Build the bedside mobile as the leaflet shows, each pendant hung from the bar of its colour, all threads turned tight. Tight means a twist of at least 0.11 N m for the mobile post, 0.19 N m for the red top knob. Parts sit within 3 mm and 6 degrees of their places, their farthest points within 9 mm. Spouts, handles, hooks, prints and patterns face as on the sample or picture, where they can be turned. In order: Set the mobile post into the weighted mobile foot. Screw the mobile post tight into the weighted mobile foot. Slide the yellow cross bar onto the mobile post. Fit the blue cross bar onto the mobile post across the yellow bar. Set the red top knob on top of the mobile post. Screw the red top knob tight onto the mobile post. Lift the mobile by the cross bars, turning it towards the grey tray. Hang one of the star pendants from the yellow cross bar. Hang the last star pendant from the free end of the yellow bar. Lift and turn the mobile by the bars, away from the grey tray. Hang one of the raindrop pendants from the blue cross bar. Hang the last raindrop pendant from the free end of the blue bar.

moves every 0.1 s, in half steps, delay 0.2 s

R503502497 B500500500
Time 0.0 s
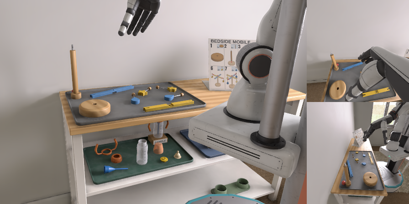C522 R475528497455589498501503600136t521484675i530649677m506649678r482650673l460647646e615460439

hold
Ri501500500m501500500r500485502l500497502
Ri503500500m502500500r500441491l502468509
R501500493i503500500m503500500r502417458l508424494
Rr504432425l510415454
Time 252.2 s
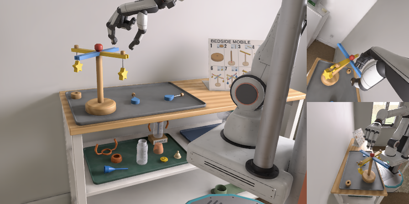C522 R474541502470595514404471497048t521532677i533601678m509601678r486557594l470556585e611483428

R530550502508470494500
R527554505508472494500
R522556508508472494500
R519562511508470494500
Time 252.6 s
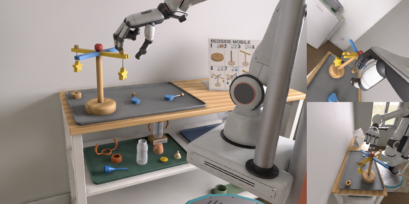C522 R480552503469594514407474474048t521532677i533601678m509601678r486557594l470556585e606483427

R515564513508472494500
R511566515506472492500
R507566516505472488500
R504570517503470484500
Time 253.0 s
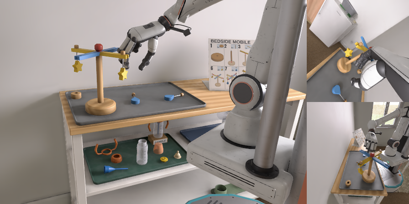C522 R483565506470594513414479453048t521532677i533601678m509601678r486557594l470556585e599481434

R501570517500470482500
R503570518498472477500
R502568520496472476500
R500564518495472478500
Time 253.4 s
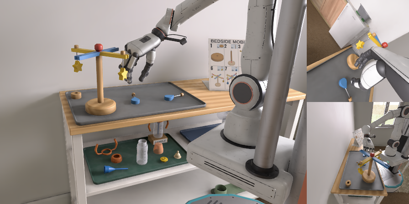C522 R484580510479597509425489435048t521532677i533601678m509601678r486557594l470556585e587480448

R500558516494476479500
R501546511494482482500
R499532507496486486500
R499518504496492492500
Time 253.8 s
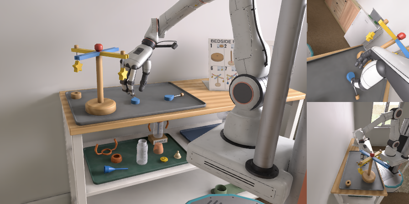C522 R485594514494600502438498421048t521532677i533601678m509601678r486557594l470556585e573484464

R500508500498496496500
hold
hold
hold
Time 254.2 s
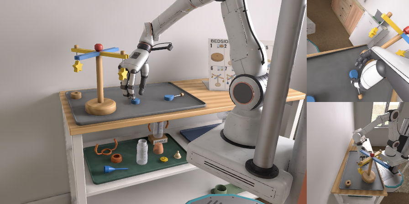C522 R485598516499600499443499418048t521532677i533601678m509601678r486557594l470556585e567487471

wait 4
R500502497
R500506497
R501514498
R501520498
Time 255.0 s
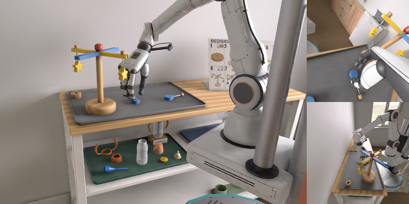C522 R485598516499600499443499418048t521532677i533601678m509601678r486557594l470556585e567487471

R501522498
R500520497t500502500i500498500m500497500
R500514497t500505500i500496500m500495500
R500508497i500496500m500495500
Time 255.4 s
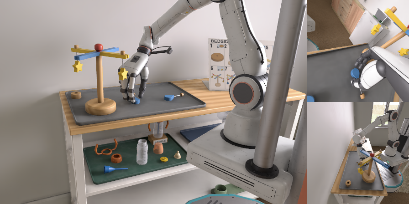C522 R485602516499600499443499418048t521532677i533601678m509601678r486557594l470556585e566488472

R501504498t500504500i500496500m500495500
Rt500504500i500496500m500495500
Rt500504500i500496500m500495500
Rt500499500i500496500m500499500
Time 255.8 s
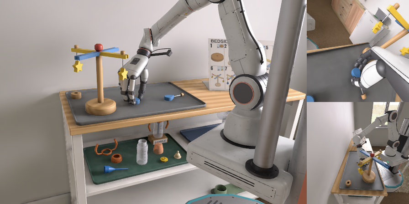C522 R485604516499600499443499418036t522537677i533596678m509595678r486557594l470556585e565488473

Ri500496500
Rt500506499i500499500m500497499r500500499l500500499
Rt501513497i500498499m500495498r500500496l501500496
Rt501510498i500499499r500500496
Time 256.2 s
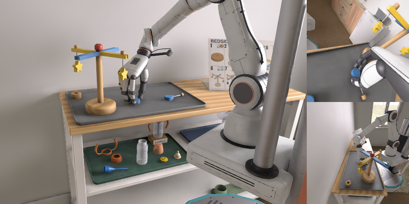C522 R485604516499600499443499418034t521537677i534592678m509593678r486557594l470556585e565488473

R501498496t501510498i499497499m499495498r500500496l501501496
R501494496m499494498r500500496l501501496
R501488496i499496499r500500496
R502474494r500501496l500501497
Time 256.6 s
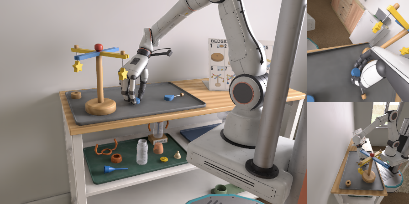C522 R485604516499600499443499418032t522540676i534593678m509593678r486557589l470557580e565488473

R506458492t500509498r500501496l500501497
R512440486503500500500
R517426483r499501496l500501497
R522412474504500501500t500510498l500501497
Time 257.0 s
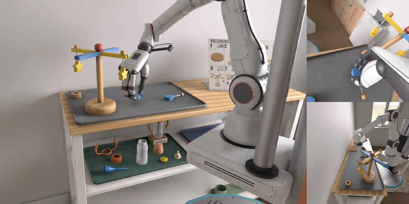C522 R486597515499600500443499418032t522540676i533593678m509592678r486557584l470558576e567487471

R529408469506500500500t501511498i500495499m500494498r499502498
R528404463506502500500t501512497m500493498r500502499
R526402462507502498500t501513497i499494499r500502499
R525402458511502496500r500502499
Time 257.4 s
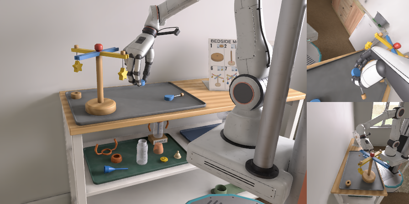C522 R491578510498600504443502418032t522540676i534592678m509593678r486559580l469559573e577482460

R523404454515502494500m500492497
R520408449519502493500
R512414445521504491500
R503428437525504492500
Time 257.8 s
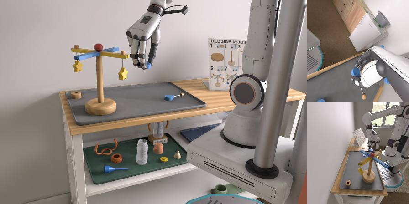C522 R496558502500599514442512420031t522540676i533592678m509592678r486561580l469559572e589480446

R495442431528506492500
R486462426531506492500
R475478421533506491500
R466500419532508493500
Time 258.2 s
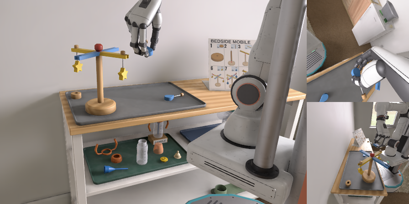C522 R497543491507594534440531427031t522540676i533592678m509592678r486561580l469559572e601481437

R460514414532508496500
R452532410533508499500
R444544408534508500500
R441552409534508500500
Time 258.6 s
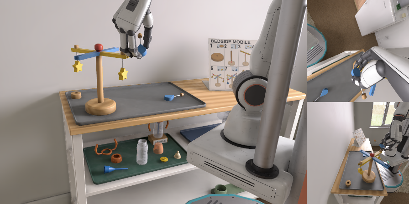C522 R490543476515582556437551441031t522540676i533592678m509592678r486561580l469559572e606481441

R441556409533508499500
R443556418533508499500
R441554430533508499500
R440550444533508499500
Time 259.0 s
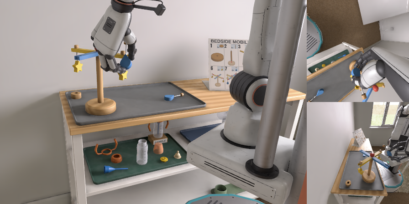C522 R476553457521561576434566465031t522540676i533592678m509592678r486561580l469559572e586480443

R437546457533510499500
R432542475533510499500
R431538489533510499500
R430534506533510499500
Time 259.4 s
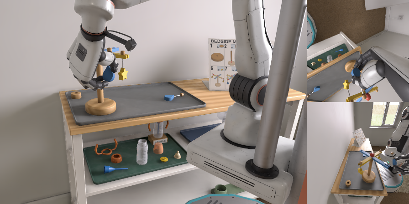C522 R464561449527543586433573485031t522540676i533592678m509592678r486561580l469559572e567483435

R426530519534512497500
R425524531534512497500
R429522535533510499500
R442518532527508499500
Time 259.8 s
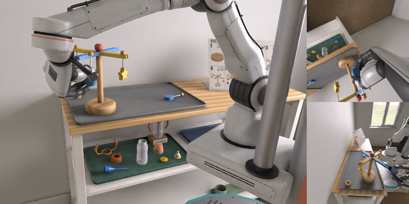C522 R447566451537521591434574510031t522540676i533592678m509592678r486561580l469559572e543495425

R454514527523508498500
R469508518517504499500
R484508510511502499500
hold
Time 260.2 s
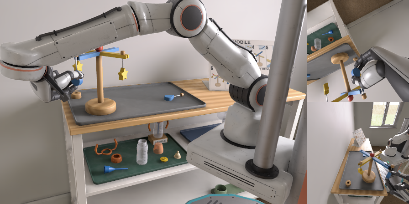C522 R435568458544504590436571528031t522540676i533592678m509592678r486561580l469559572e526511421

R503500500
hold
hold
hold
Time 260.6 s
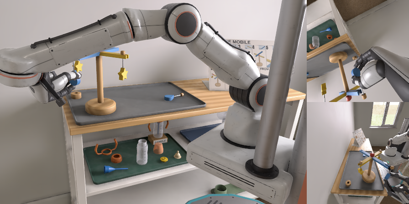C522 R434568459544501590436571531031t522540676i533592678m509592678r486561580l469559572e523515421

hold
R504502498
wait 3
R506500500
R507500504500498500500
R511498509498496499500
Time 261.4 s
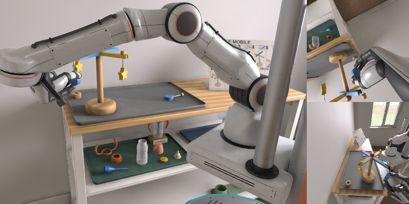C522 R434569459544501590436571530031t522540676i533592678m509592678r486561580l469559572e523515421

R515498513
R516500516497498500500
R513502516
R513502516
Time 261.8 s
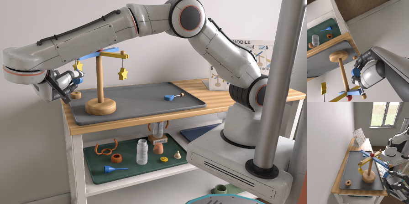C522 R436568462542501591436571529031t522540676i533592678m509592678r486561580l469559572e526512422

R511502512
R508504506
R504506501
hold
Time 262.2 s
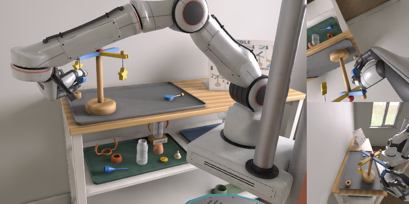C522 R437568465542502591436571528031t522540676i533592678m509592678r486561580l469559572e528509424

R503504497
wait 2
Rt500510498i500496499m500495499
Rt500503499i500499499m500498499
Rt500499500i500501500m500501500
Rt500499500i500502500m500502500
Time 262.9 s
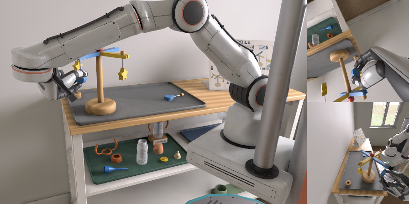C522 R437569465542502591436571528032t521539677i534592678m509592678r486561580l469559572e528508424

Rt500499500i500502500m500502500
Rt500499500i500503500m500503500
Rt500495500i500506500m500506500r500499502l500499502
Rt500491500i500510500m500510500r500498506l501497504
Rt500493500r500498505l501497507
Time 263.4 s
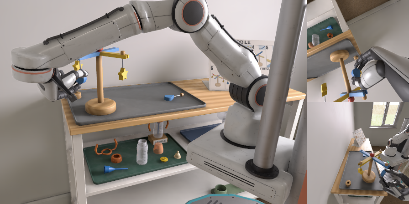C522 R437569465542502591436571528037t521536677i534594678m509595678r486561580l469559572e528509424

Rr500498509
hold
Rr500499506l500500502
Rl500500502
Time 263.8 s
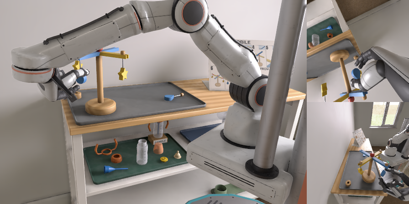C522 R437569465542502591436571528054t521529677i534604678m509604678r486558587l469556579e528509424

Rr500500502l501500502
Rl501500503
hold
Rl500500502
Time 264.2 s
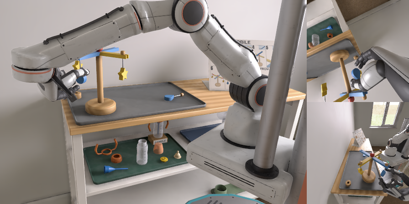C522 R437569465542502591436571528055t521528677i534604678m509604678r486557593l470556582e528508424

hold
R501500493
R499500486
R494500476
R490498468t500503500i500498500m500497500
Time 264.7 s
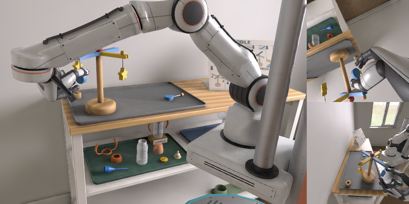C522 R437569465542502591436571528055t521528677i534604678m509604678r486557593l470556584e528509424

R489492467502502504500t501503500i500500501m500499500
R488484471502506510500t501507499i500498500m500497499r500500498l501500498
R488472480503508515500t500501500i500499500m500499500r500500501l501500500
R492460491504512524500t500504499i500497499m500497499r499500500
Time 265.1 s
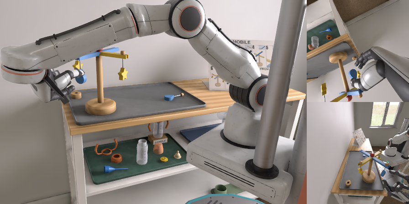C522 R434567459543503590434570529051t521531677i534604678m509603678r486557593l470556584e525512421

R493450499504514529500t500499500i500498500m500499500r500500501
R493446505504514529500t500503500m500499500
R495446506506516531500t500507499i500497500m500497500r500501496l500501497
R496446505506516531500t500498500i500499500m500500501r499500500l500500501
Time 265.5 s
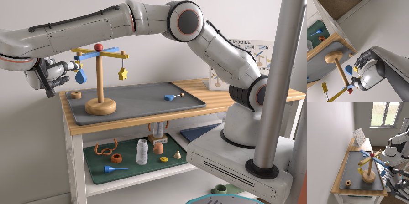C522 R432558457550510586425556536045t522534676i534601678m509600677r486557593l470556584e524514420

R499448507506516531500i500501500r500500501
R503446515506516531500l500499502
R509452526507518529500i500501500m500501500
R516456534507520529500
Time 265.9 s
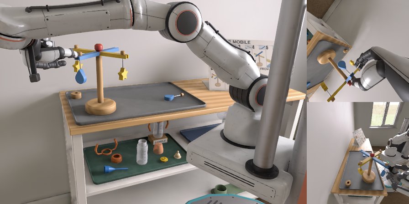C522 R430547459556521580420536547046t521533676i534600678m509600678r486557593l470555585e523514421

R522460545505520528500
R530462554505520528500
R537468565507522526500
R540472573505522525500
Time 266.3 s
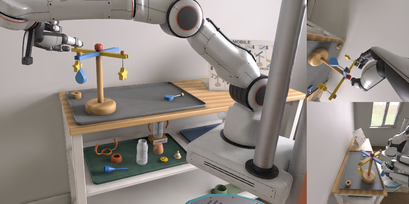C522 R433537467562531572422516560047t521532676i534601678m509601678r486557593l469555585e525512425

R547474581505524525500
R552474588505524525500
R551480585506524524500
R552484578505526522500
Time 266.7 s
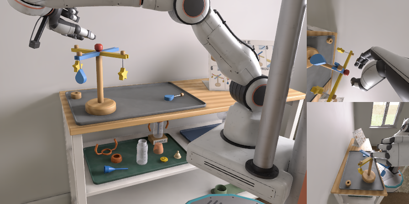C522 R442532484567542562433498574047t521532676i534601678m509601678r486557593l469555585e531504433

R553492571505526522500
R553498565505526522500
R553506555506526521500
R552514547507528519500
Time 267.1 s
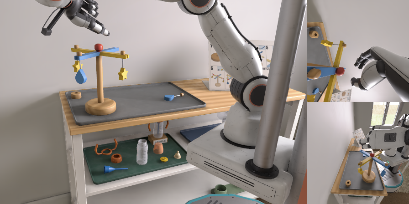C522 R453529501569553550450485585047t521532676i534601678m509601678r486557593l469555585e537497440

R553522537506530518500
R552530528506530518500
R554536522507530516500
R554540517506530515500
